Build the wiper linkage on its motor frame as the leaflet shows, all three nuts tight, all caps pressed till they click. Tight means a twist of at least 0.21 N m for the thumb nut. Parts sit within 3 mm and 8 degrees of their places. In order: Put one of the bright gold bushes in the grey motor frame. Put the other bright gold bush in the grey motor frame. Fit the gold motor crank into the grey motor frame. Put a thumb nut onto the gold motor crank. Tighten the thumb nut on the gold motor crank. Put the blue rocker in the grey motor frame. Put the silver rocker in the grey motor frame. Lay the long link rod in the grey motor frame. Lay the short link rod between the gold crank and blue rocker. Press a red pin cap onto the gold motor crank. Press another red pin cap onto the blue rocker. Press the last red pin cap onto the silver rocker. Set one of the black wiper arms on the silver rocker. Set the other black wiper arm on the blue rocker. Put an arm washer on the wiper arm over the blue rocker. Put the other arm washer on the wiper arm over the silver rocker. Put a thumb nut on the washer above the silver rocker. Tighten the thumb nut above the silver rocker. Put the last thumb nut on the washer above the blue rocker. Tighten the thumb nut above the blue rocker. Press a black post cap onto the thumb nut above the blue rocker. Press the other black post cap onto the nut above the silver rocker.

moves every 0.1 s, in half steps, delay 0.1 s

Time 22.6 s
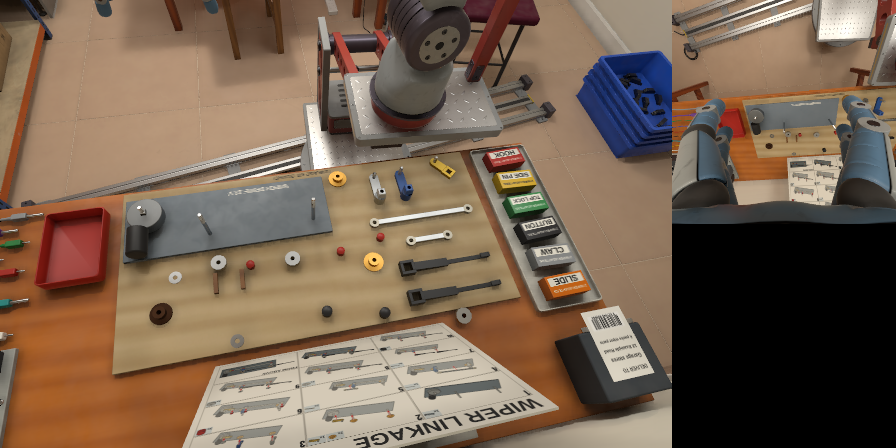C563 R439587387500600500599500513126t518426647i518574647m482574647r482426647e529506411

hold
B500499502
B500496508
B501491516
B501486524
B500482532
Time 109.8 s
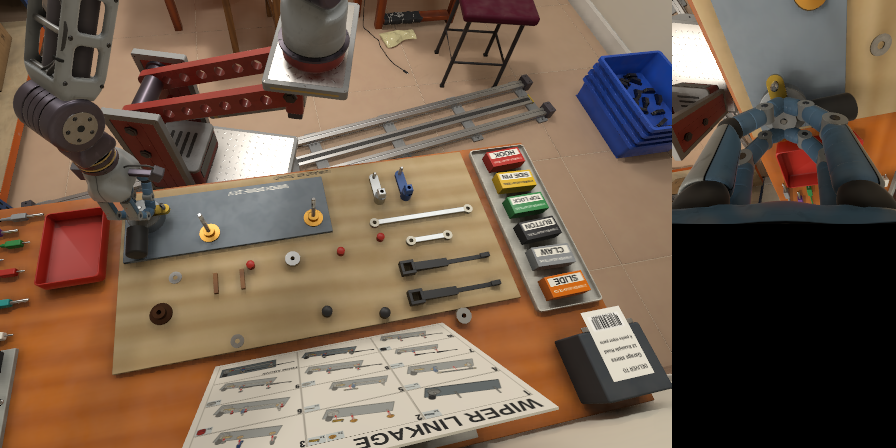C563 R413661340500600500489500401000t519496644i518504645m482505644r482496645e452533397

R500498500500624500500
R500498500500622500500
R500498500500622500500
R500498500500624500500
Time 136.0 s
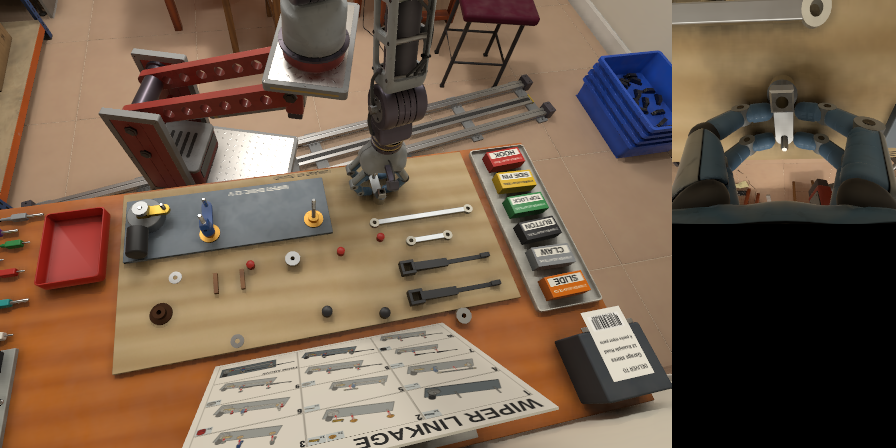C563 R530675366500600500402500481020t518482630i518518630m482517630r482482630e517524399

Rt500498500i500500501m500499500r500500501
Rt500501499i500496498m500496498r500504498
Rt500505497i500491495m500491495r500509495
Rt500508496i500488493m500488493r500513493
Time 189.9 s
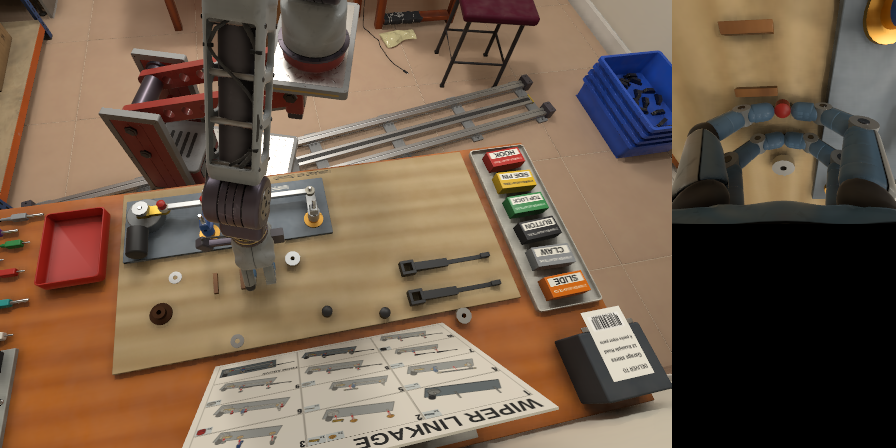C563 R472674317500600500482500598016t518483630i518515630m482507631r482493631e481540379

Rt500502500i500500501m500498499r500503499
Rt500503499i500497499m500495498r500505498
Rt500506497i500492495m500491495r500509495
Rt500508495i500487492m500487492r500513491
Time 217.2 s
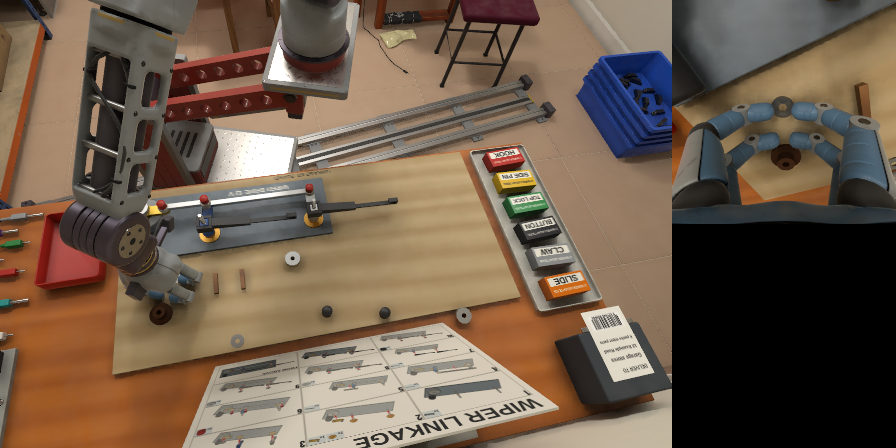C563 R431675305500600500598500481017t519483631i518515631m482513630r482488630e459554374

hold
Rm500496501r500504501
Rm500496501r500504501
Rt500503499i500498499m500499499r500501499
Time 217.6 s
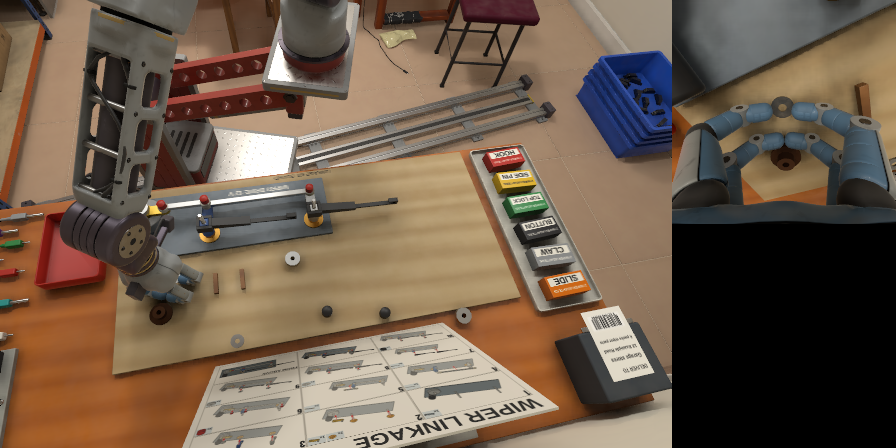C563 R431675305500600500598500481019t519481630i518516630m482507630r482493630e459554374

Rt500506499i500494498m500496497r500504497
Rt500506499m500496497r500504497
Ri500494498
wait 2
R500496500
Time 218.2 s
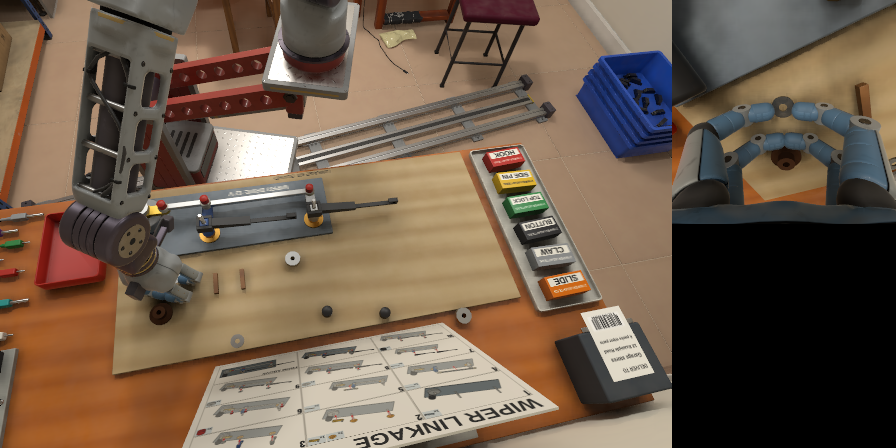C563 R431675305500600500598500481016t519484630i518516630m482506629r482494629e459554374

R501488502
R504474502
R507460507498496501500
R523440526500484500500
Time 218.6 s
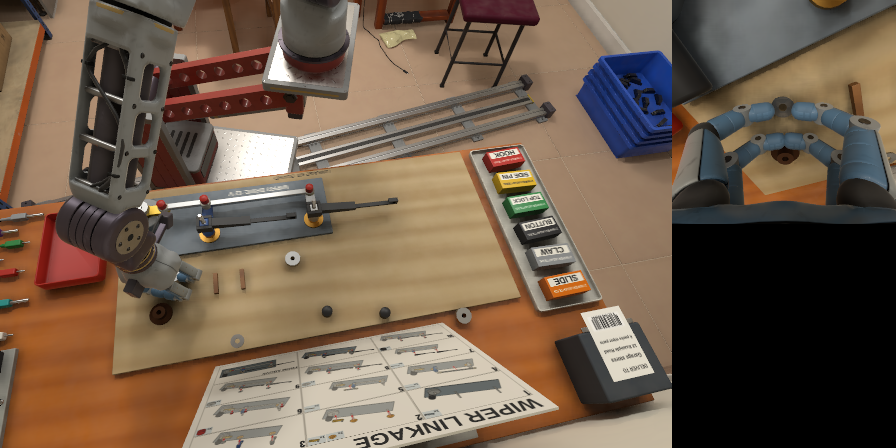C563 R432671305500600500598500481016t519483631i518516630m482506629r482494629e460552375

R538422544500472500500
R552416557500464500500
R555422562500462500500
R550442558502466499500
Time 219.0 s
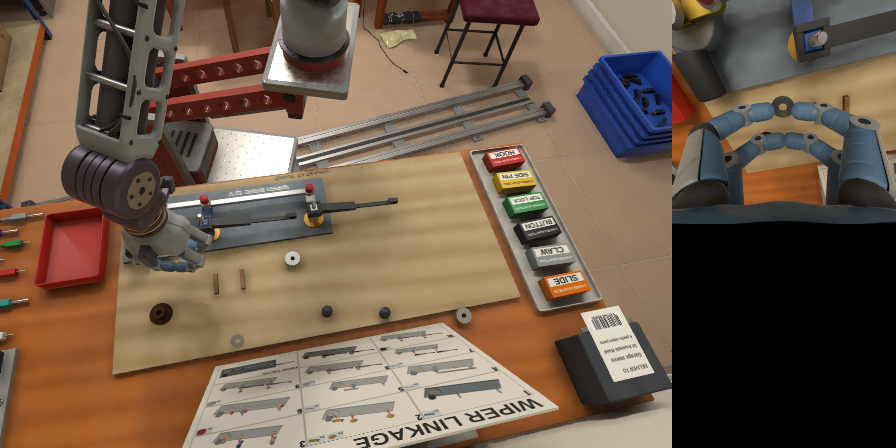C563 R440656315499600499600501502016t519483631i518515630m482506629r482494629e466538384

R539464546502472499500
R522486524
hold
R500500500
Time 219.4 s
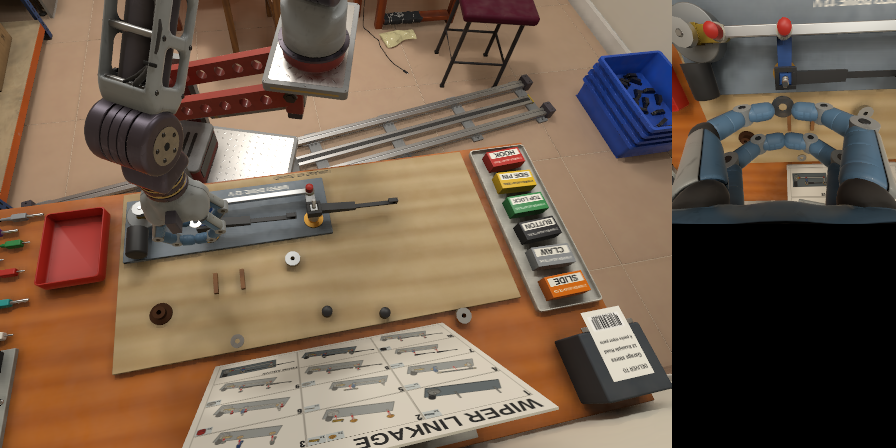C563 R447649322500600499598500517016t519483631i518515630m482506629r482494629e471529393

hold
R501500502
R501502512500498500500
R500504522
R497508524
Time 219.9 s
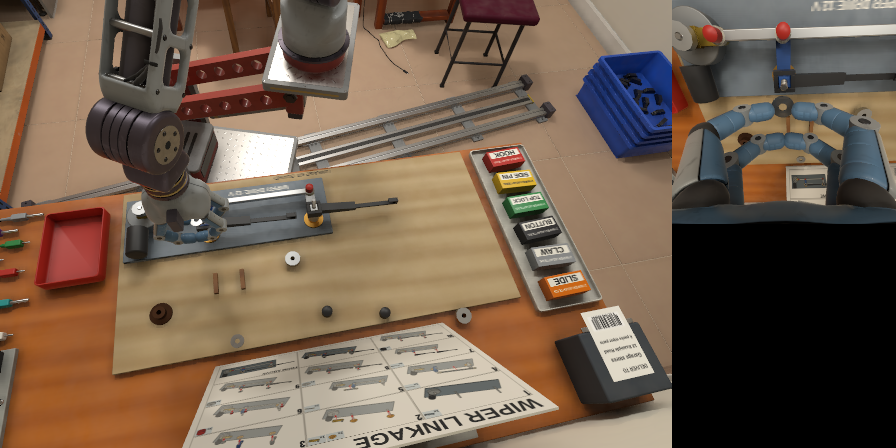C563 R447650324500600500598500518016t519483631i518515630m482506629r482494629e471528394

R499512520
R499508513
Rt500505497i500494498
hold
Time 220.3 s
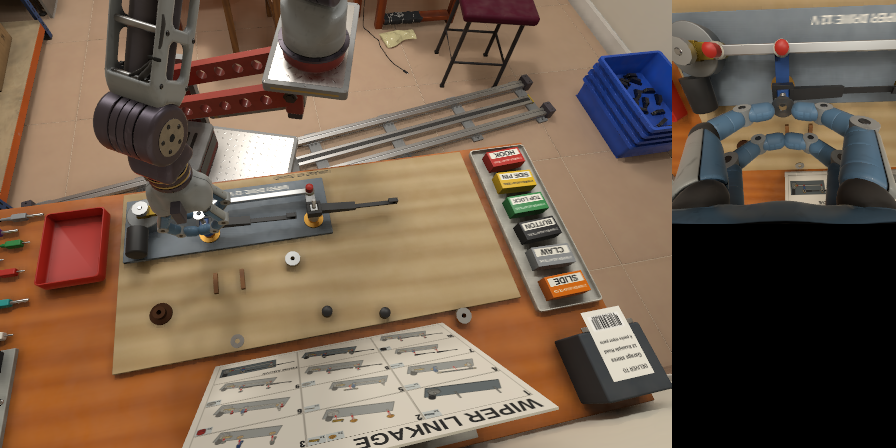C563 R447651327500600499598500518016t519483631i518516630m482506629r482494629e471527395

hold
R499502498
R499506498
R500508500
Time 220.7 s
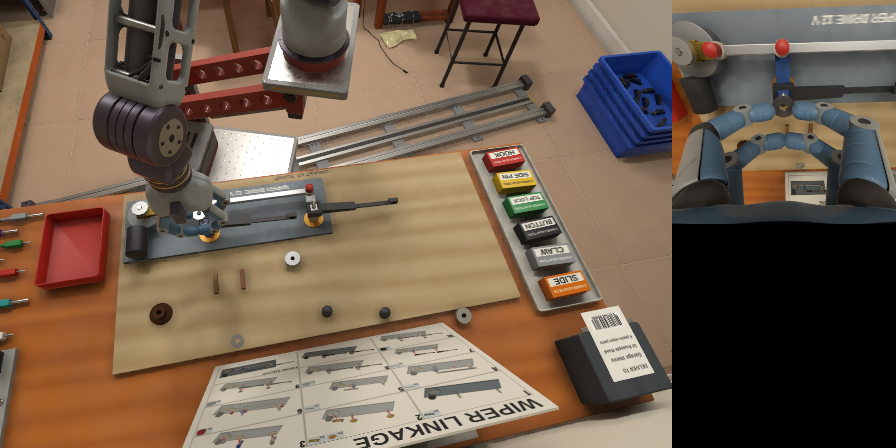C563 R446651327500600500598500518016t519484631i518516631m482506629r482494629e471527395

R500510500
R500510500
R500510500
R500506500
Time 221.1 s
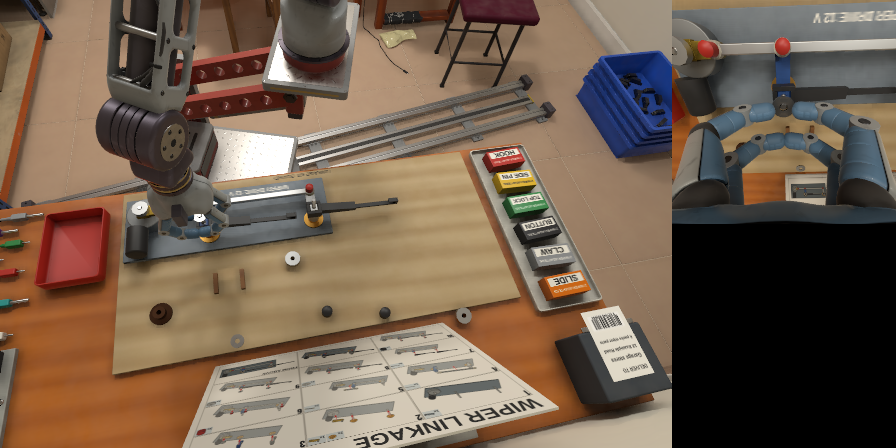C563 R446653327500600500598500518016t519484631i518516631m482506629r482494629e471528394

hold
R500500500
hold
R500502500
R500512500
R500524500
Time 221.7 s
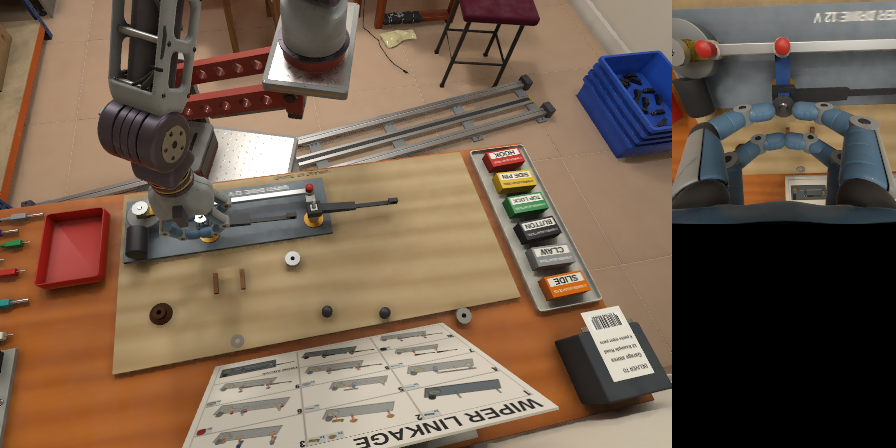C563 R446654327500600500598500518016t519484631i518516631m482506629r482494629e471528394

R500528500
R500522500
R500512500
R500504500
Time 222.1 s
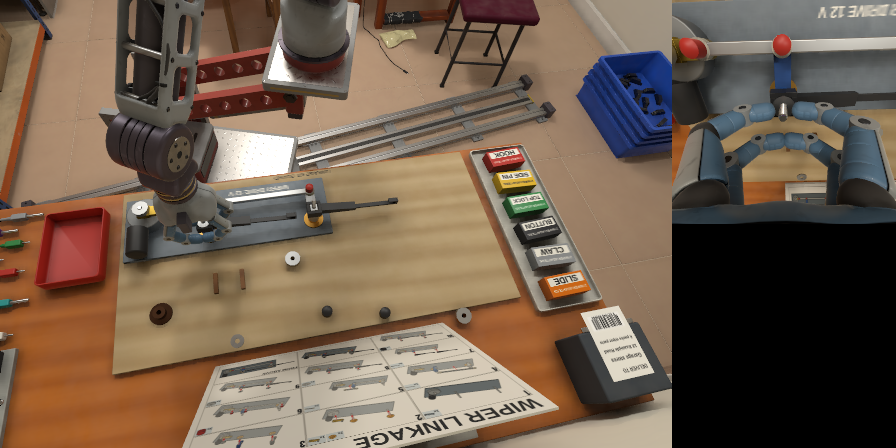C563 R446659327500600500598500518016t519484631i518516631m482506629r482494629e470530392

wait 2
Rt500502499i500496498m500498499r500502499
Rt500501500i500499500m500499500r500501500
Rt500499500i500501500m500501500r500499500
hold
Rt500498500i500502500m500501500r500499500
Rt500498500i500502500m500502500r500498500
Rt500494500i500505500m500505500r500495500
Rt500490500i500508499m500513500r500487500
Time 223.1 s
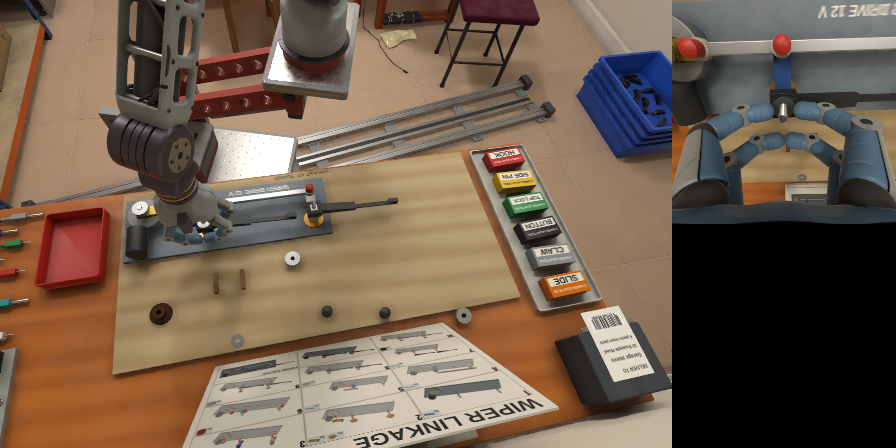C563 R446659327500600500598500518020t519482630i518518632m482508630r482492630e470531391

Rt500487500i500510499m500516500r500484500
Rt500494501i500506500m500513501r500487501
Rt500500501i500502500
Rt500504500i500499500
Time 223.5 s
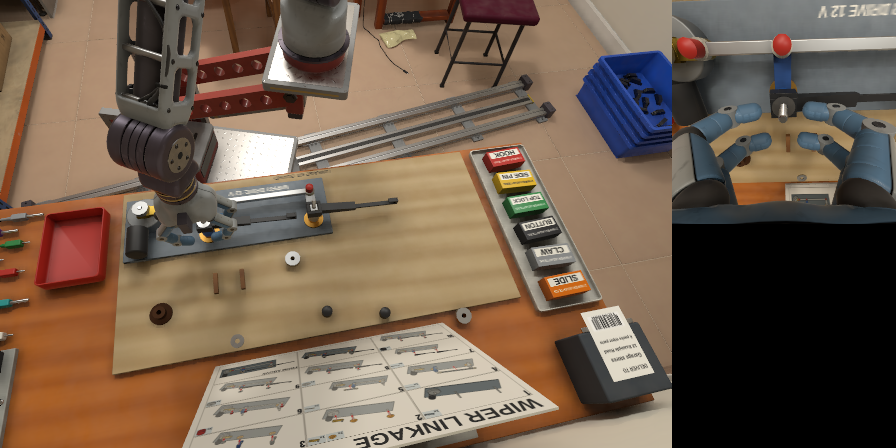C563 R446659327500600500598500518040t519471631i518527631m482523630r482477630e470531391

hold
hold
R500486497500504500500
R503462493500514500500
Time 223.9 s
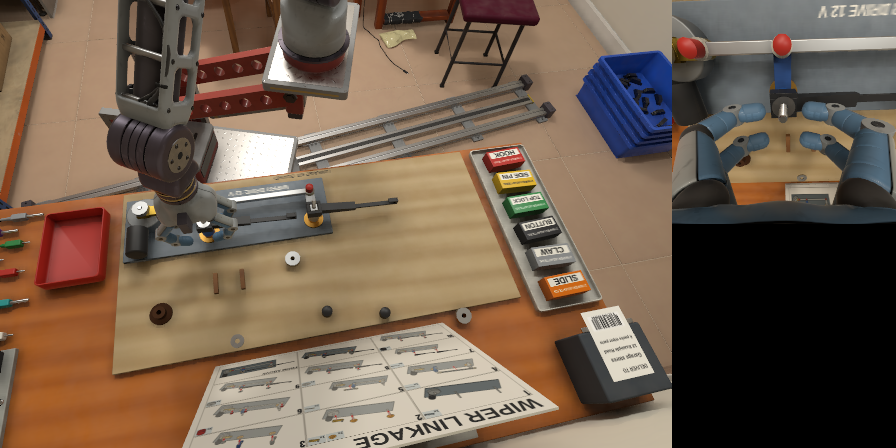C563 R446659327500600500598500518035t519475630i518526631m482525631r482475631e470531391

R508454477500542500500
R516468460502582499500
R521490446502608499500
R522504441500618500500
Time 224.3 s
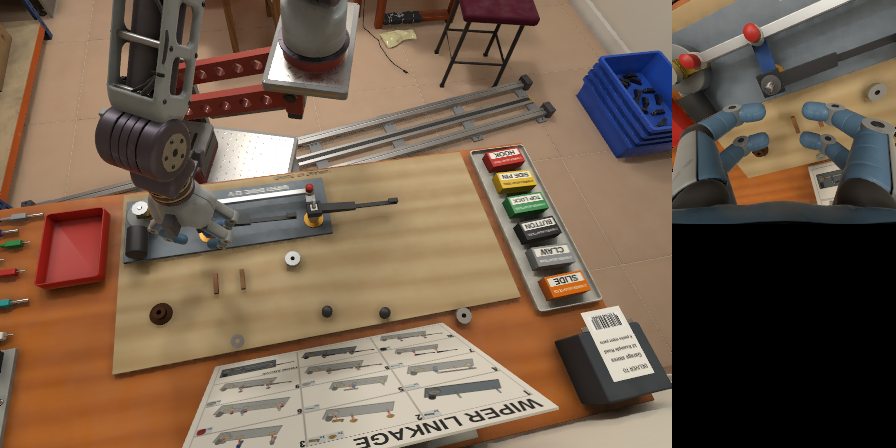C563 R449652321500600500597500477035t519475630i518526631m482525631r482475631e472529392

R524512440500618500500
R524514440500618500500
R524514440500620500500
R522516441500620500500
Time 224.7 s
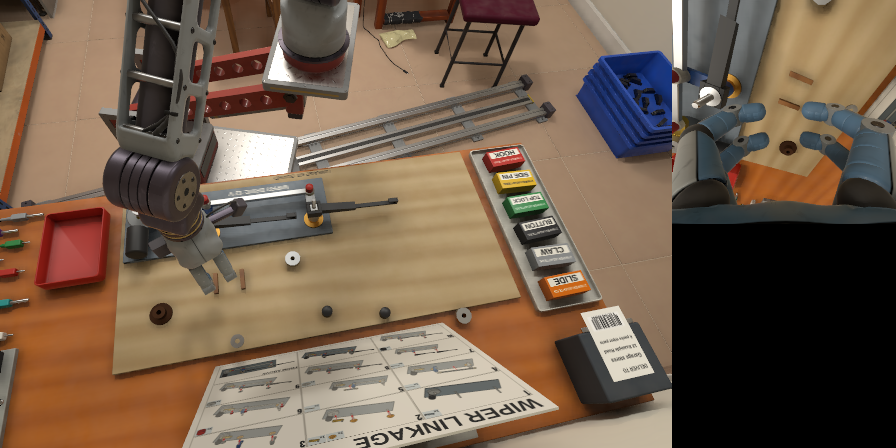C563 R453654309500600501547500412035t519475630i518526631m482525631r482475631e473536384

R522516441498620501500
R522516441498620501500
R524516440498618501500
R522516441498618501500
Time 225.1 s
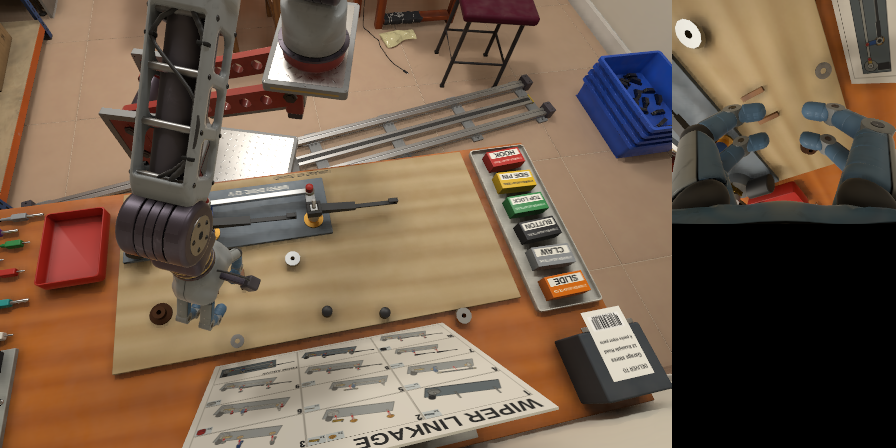C563 R458657296500600501464500407035t519475630i518526631m482525631r482475631e475544376

R521514446500608500500
R516510457499586498500
R509508472497556500500
R504504488498526501500
